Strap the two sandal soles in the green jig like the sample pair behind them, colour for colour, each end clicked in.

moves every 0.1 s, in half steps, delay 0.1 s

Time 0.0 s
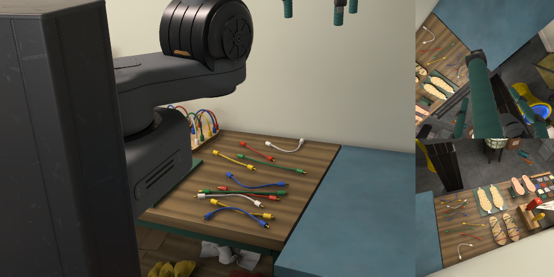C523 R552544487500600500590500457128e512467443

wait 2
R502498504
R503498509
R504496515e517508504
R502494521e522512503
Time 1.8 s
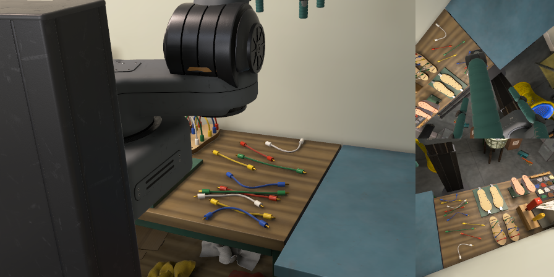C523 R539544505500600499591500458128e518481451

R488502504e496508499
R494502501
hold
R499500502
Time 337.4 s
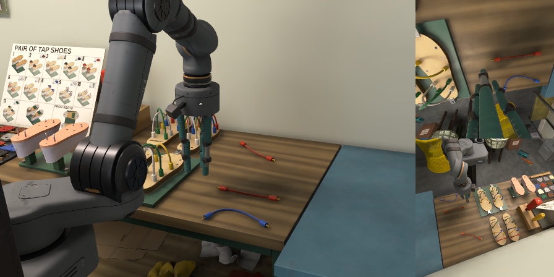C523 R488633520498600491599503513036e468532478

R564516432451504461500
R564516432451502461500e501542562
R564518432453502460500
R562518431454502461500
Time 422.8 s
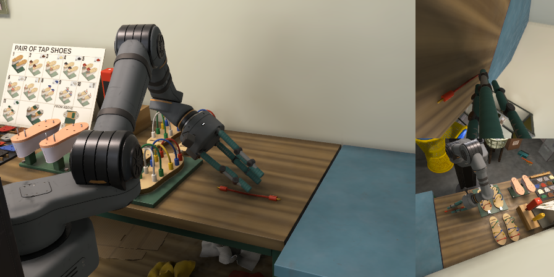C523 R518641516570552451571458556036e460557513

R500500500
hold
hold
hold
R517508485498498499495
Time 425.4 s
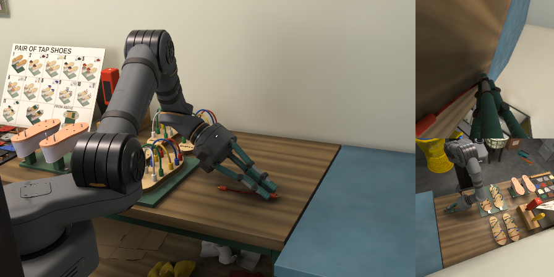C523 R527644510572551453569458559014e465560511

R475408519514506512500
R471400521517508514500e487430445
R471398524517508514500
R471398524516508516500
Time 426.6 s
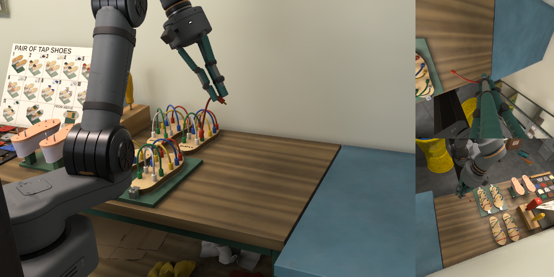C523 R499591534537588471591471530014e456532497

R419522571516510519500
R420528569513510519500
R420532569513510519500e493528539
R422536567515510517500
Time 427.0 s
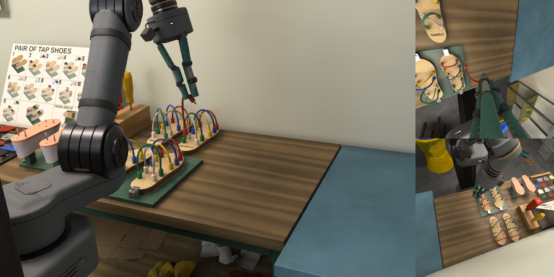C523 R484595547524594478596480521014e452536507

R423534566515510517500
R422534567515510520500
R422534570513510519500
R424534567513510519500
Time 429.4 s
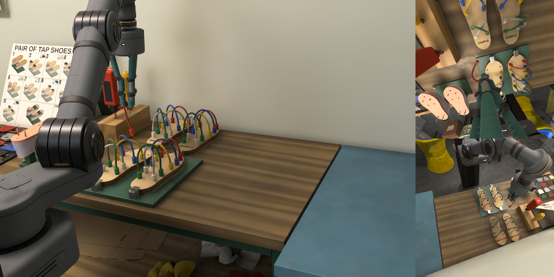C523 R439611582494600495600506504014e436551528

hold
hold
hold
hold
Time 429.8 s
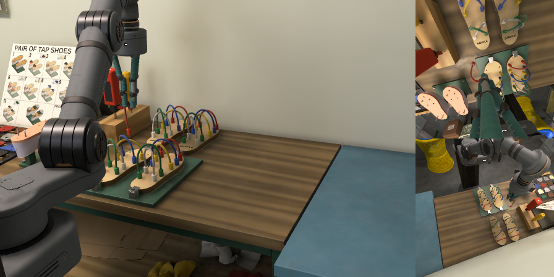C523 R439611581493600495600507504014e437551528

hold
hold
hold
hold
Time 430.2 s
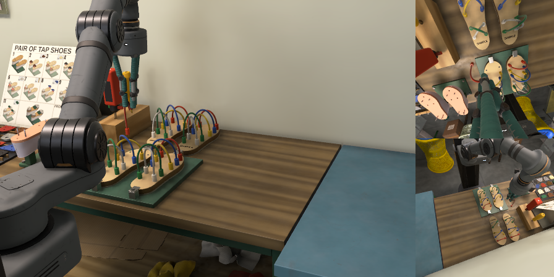C523 R440611581493600495600507504014e437551528

hold
hold
R500520500
R500540500
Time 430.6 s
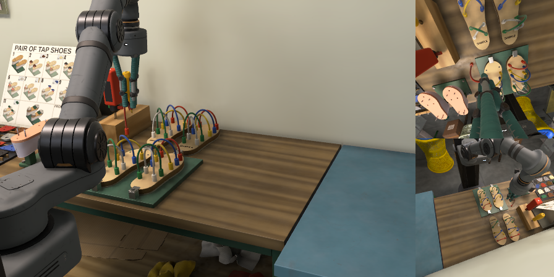C523 R439611581493600495600507504014e437551528

R505556496502502501500
R510560490507502505500
R519550472518502513500
R529534459528500519500e563474388
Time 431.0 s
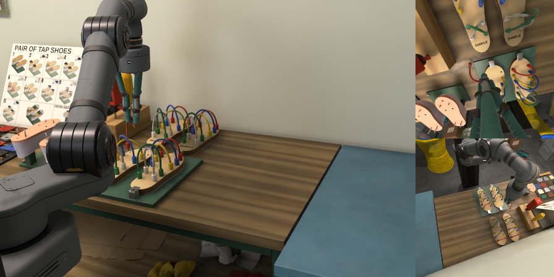C523 R441624580492600497600508504014e441553524

R534522451531500522500
R530522453530502523500
R529526455530500523500
R529526455530500521500
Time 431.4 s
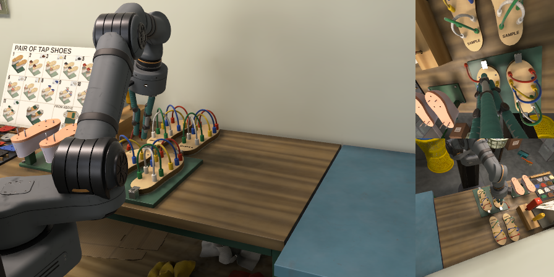C523 R447630570477595519597522506014e453549501

R524524466523500516500
R515522479516500511500
R507516493508500506500
R504506498503500502500
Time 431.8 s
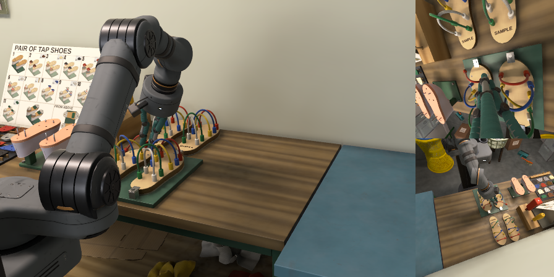C523 R451634564468589533595531510014e459549486

hold
hold
hold
hold
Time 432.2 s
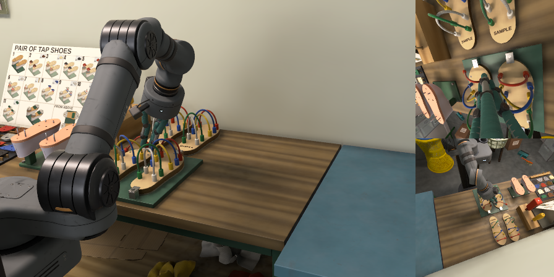C523 R452635564467588534594531510014e460550485

hold
hold
R499504497504500505500
R499510497507500507500
R501512498
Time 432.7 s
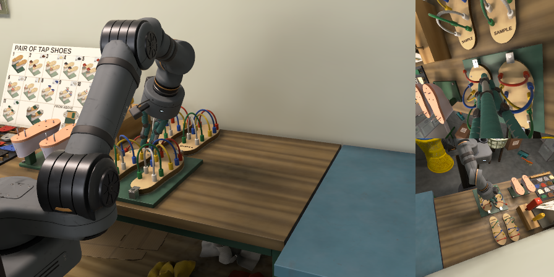C523 R452636563466587535594532511014e460550484

R500512500
R497514501
R498516499
R500518500
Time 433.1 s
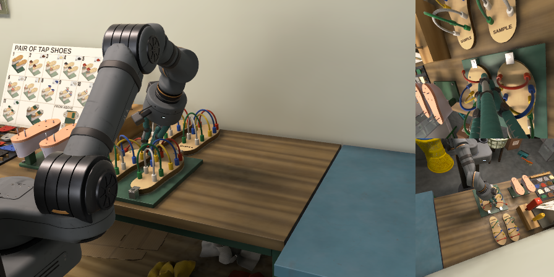C523 R452638563464586537593534511014e461552484

R499526502
R497530501
R497534501
R497530501
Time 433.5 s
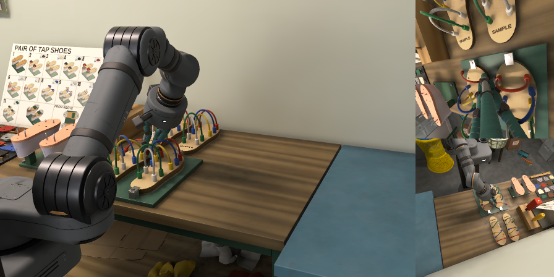C523 R452640563464585538593534511014e461553484

hold
hold
R497516501
R498506499
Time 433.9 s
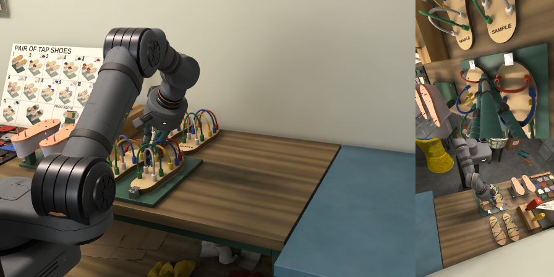C523 R452640563464585539593535512014e461553484

R498502499
R498498499
hold
hold
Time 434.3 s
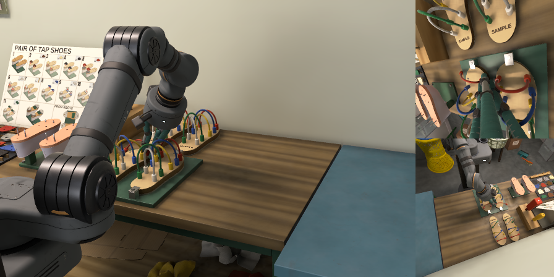C523 R452640563464586537593534511014e461553484

R500498497500500500510
R500498497500500500506
hold
hold
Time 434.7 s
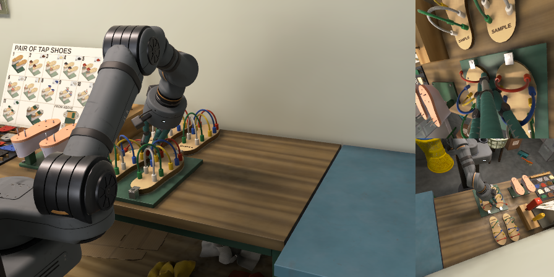C523 R452640563465586538593534511020e461552484

R500490500497502500500
R498470503494504501500
R489450512484514501513
R478436521470528501500
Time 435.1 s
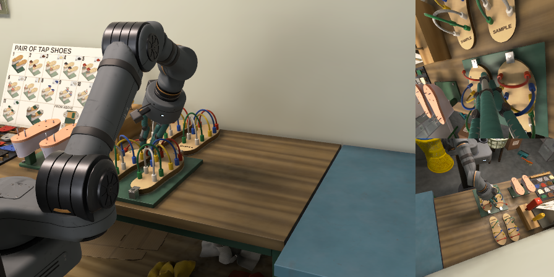C523 R451636564465587536593535508020e461551484

R463442535461540500516
R454464548459544496500
R446494557460544494500
R442524559461544493500
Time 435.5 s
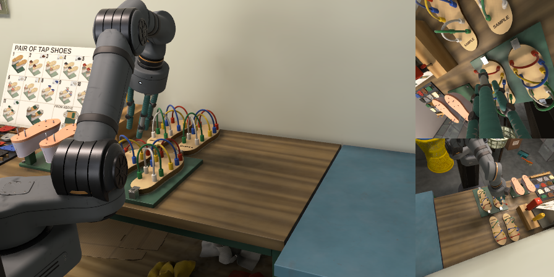C523 R443625572473594519591531472036e454546497

R450538551469538493500
R465540536480526494500e465542568
R483528517489516495500
R494512505
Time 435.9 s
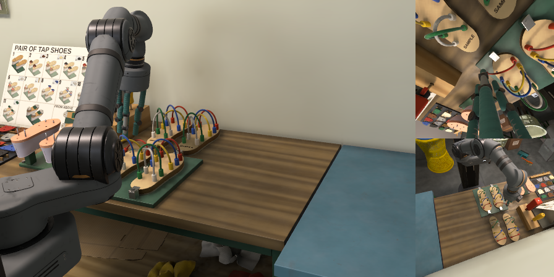C523 R434633581481598504582518446036e445554518

hold
hold
hold
hold
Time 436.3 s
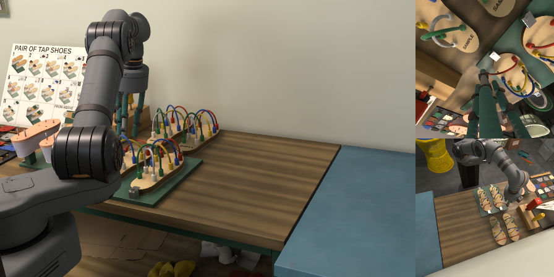C523 R434633581482598504581517444036e444555519

R492520497501500498493
R486540495501500498486
R487544498
R493534500
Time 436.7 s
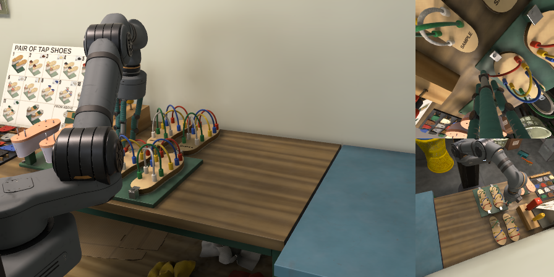C523 R432639581482598504581517444027e443557519

R496520499
hold
hold
R500500500502500501478
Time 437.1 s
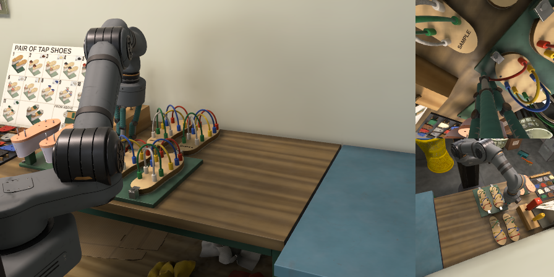C523 R431642581482598505581517444022e443559519

hold
hold
hold
hold
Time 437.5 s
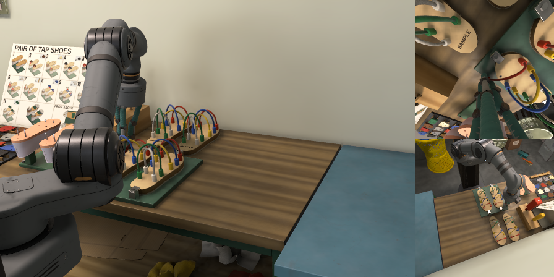C523 R431642581482598505581518444015e443558519

hold
hold
hold
hold
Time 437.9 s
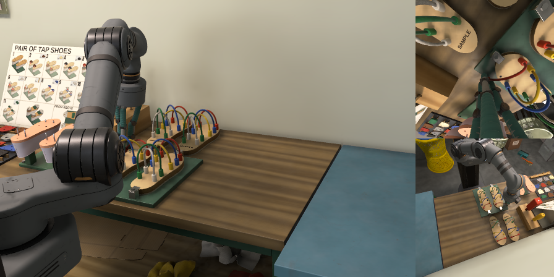C523 R431642581482598505581518444014e443558519

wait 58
R500498500499500497500
R501486498497498493500
R502476497493498485500
R502470494488496472500
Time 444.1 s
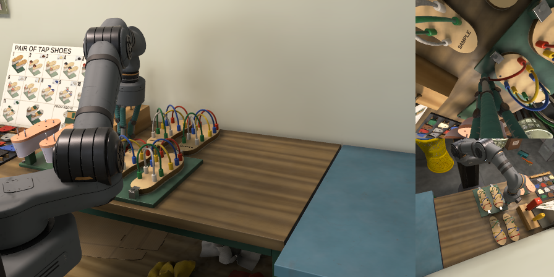C523 R431641581484599505582516445014e442558519

R500470493483494459500
R502474490478492451500
R506480485477492450500
R509488480477494452500
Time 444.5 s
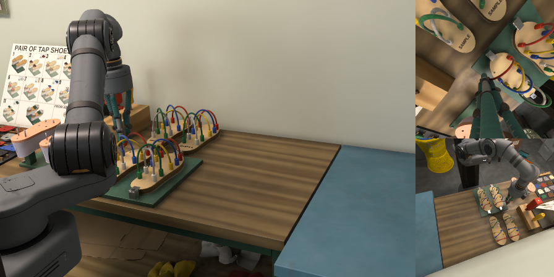C523 R432635579510599493585488448014e430555525

R512494476478494455500
R510504482484496464500
R507512490490498479500
R505510493495498489500
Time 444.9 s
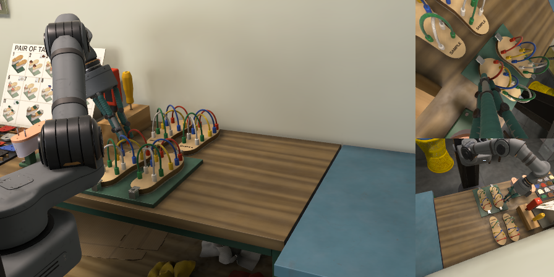C523 R434634575540590481578456456014e416557532

hold
hold
hold
hold
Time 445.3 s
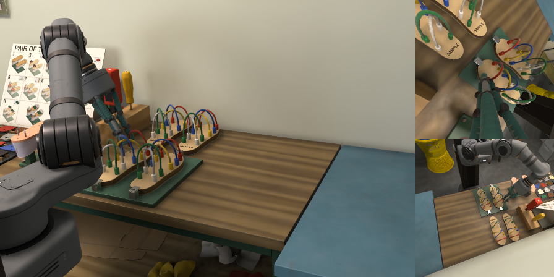C523 R434635574544587479576451458014e414558533

hold
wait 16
R500506500
R498512499
R498514499
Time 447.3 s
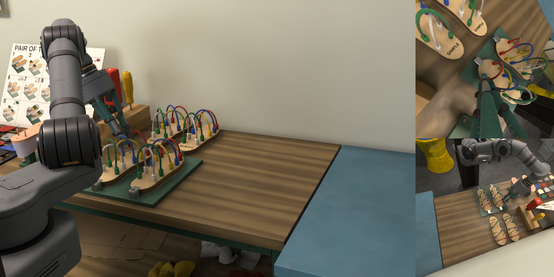C523 R434636574544587479576451458014e414558533

R500512500
R501512498
R501516498
R503522499
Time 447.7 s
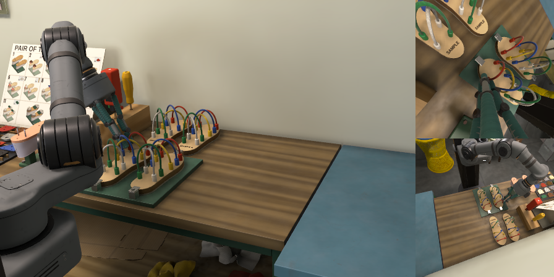C523 R434638574544587479576451458014e414559533

R503526500
R504534498e508522499
R506538499
R506532499
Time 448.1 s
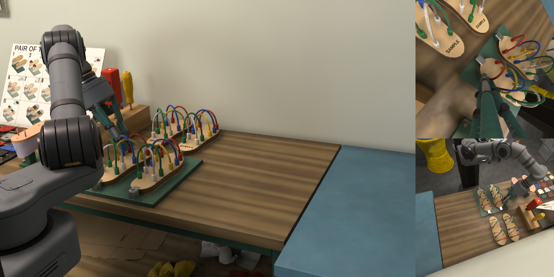C523 R434640574546587480576450458014e414561534

hold
hold
R506532499498502506500
hold
hold
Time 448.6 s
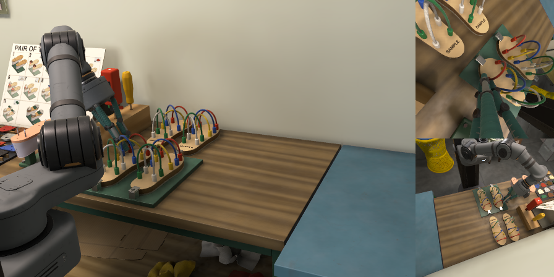C523 R434640574546586479575450458014e414562534

hold
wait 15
R503518499
R503508499
R502502501
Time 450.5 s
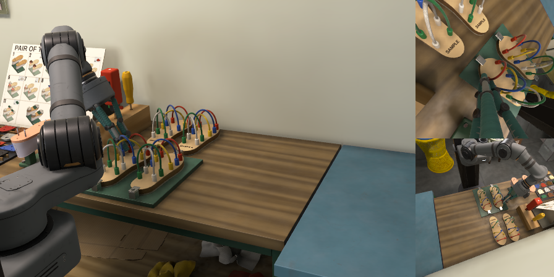C523 R434640574545587479576450458014e414562534

R500500500
R500498500
hold
hold
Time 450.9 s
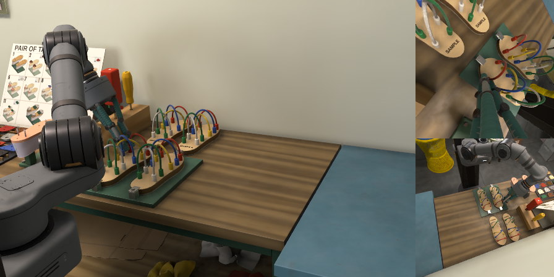C523 R434640574544587479576451458014e415561534

hold
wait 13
R500498500500500500510
R500498500500500500506
hold
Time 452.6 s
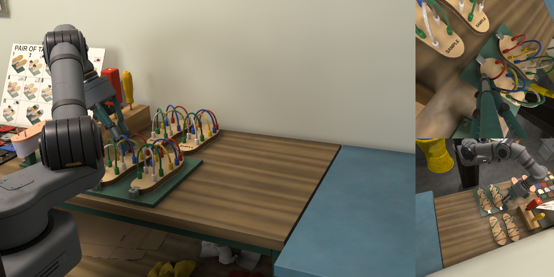C523 R434640574543587479577452458015e415561534

hold
R500498500
R500482500
R500460500500500500504
R501436496
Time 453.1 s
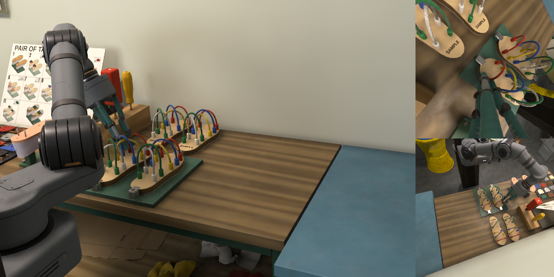C523 R434638574543587479577452458020e415560533

R505422493502500501510
R514416483503500507500
R527418472504500512512
R535422464507500515500
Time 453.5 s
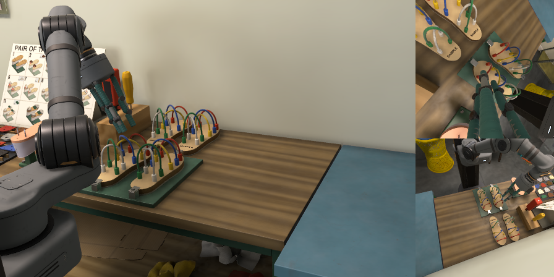C523 R435622573542589480578454457032e416551529

R536426459507500517512
R536428459507500517500
R535432461507500517507
R529446469505502513500
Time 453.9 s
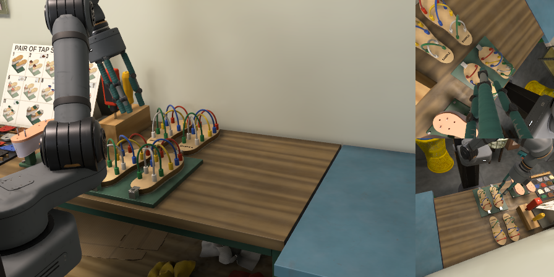C523 R443606564530594486583467455047e426538516

R519462479503502509500
R507482493
R502496497
hold
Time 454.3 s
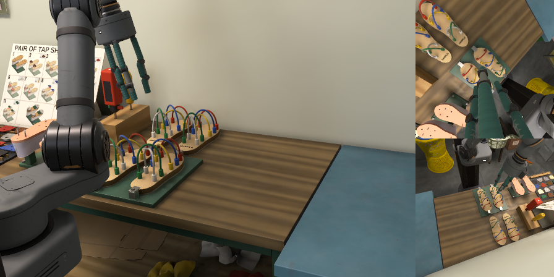C523 R447597560522597489585475453050e432534509

hold
hold
hold
hold
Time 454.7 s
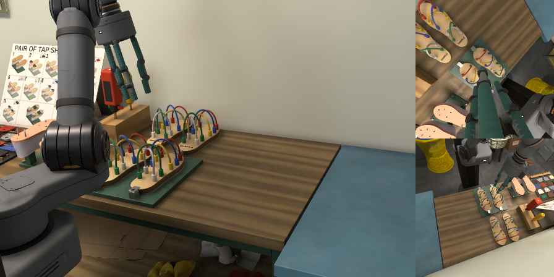C523 R447597559523597489585475454050e432534509

hold
hold
hold
hold
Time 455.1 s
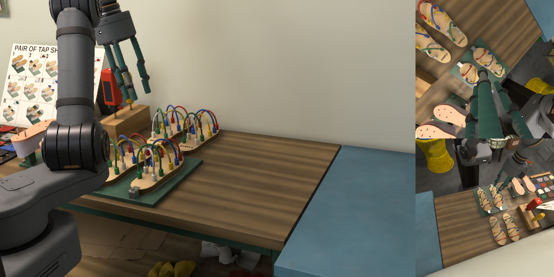C523 R447597559523597489585475453050e431534509

done
